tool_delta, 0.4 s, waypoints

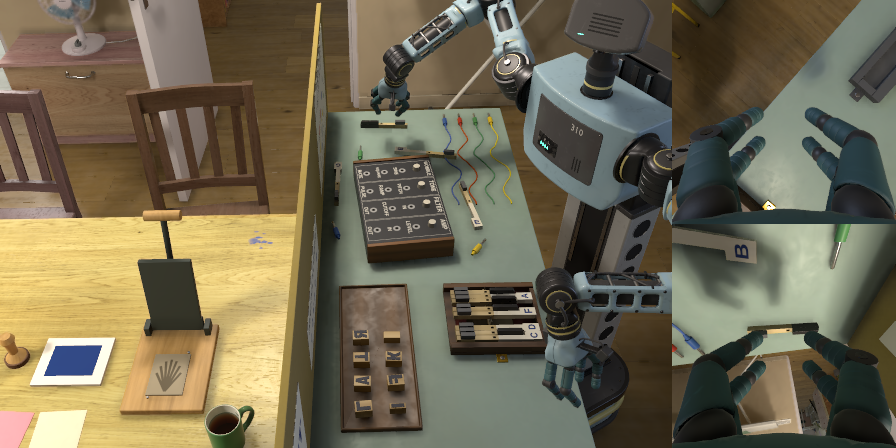R 109 1148 1786, -10 91 39, -99 -12 5, 42, tips 19 -29 131, 19 29 131, -19 29 131, -19 -29 131. L 409 1132 764, 27 92 -30, -77 2 -64, 42, tips 19 29 130, 19 -29 131, -19 -29 131, -19 29 131. Base. Camera 1264, -3 67 74, 100 4 0

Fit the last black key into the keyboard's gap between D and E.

R445456565516496499501t500500500i500500500m500500500r500500500 L500500500500500500501t500500500i500500500m500500500r500500500 B500500500
